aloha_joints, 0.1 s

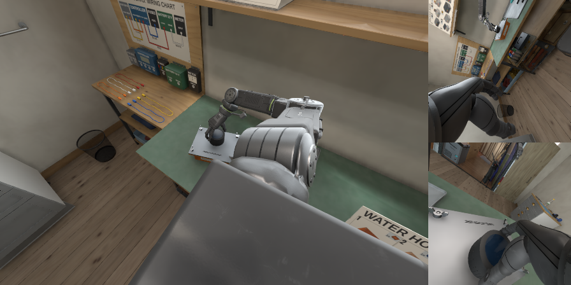R joints -29 65 16 80 110 -70 -92, 326 -500 935, 0 2 -100, 46 89 1, 81, tips 13 -10 103, 20 89 104, 6 89 105, -9 34 55, -18 33 50. L joints 32 78 -35 92 116 -60 -96, 498 401 1091, 42 3 -91, -9 100 0, 56, tips 13 -5 105, 20 -74 106, 5 -74 106, -8 -34 55, -18 -33 50. Torso joints 871. Base. Head -60 53. Camera 91 -65 1532, 30 -52 -80, -87 -50 0
[0.552, 1.366, -0.617, 1.602, 2.026, -1.040, -1.676, 0.70, 0.013, -0.005, 0.105, 0.020, -0.074, 0.106, 0.005, -0.074, 0.106, -0.008, -0.034, 0.055, -0.018, -0.033, 0.050, -0.504, 1.126, 0.283, 1.404, 1.915, -1.218, -1.608, 1.00, 0.013, -0.010, 0.103, 0.020, 0.089, 0.104, 0.006, 0.089, 0.105, -0.009, 0.034, 0.055, -0.018, 0.033, 0.050, 0.871, 0.000, 0.000, 0.000, -1.046, 0.930]

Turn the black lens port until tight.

[0.551, 1.368, -0.616, 1.604, 2.027, -1.039, -1.675, 0.70, 0.013, -0.005, 0.105, 0.020, -0.074, 0.106, 0.005, -0.074, 0.106, -0.008, -0.034, 0.055, -0.018, -0.033, 0.050, -0.495, 1.127, 0.271, 1.396, 1.912, -1.222, -1.614, 0.96, 0.013, -0.006, 0.104, 0.020, 0.088, 0.104, 0.006, 0.084, 0.105, -0.009, 0.034, 0.055, -0.018, 0.033, 0.050, 0.871, 0.000, 0.000, 0.000, -1.046, 0.930]
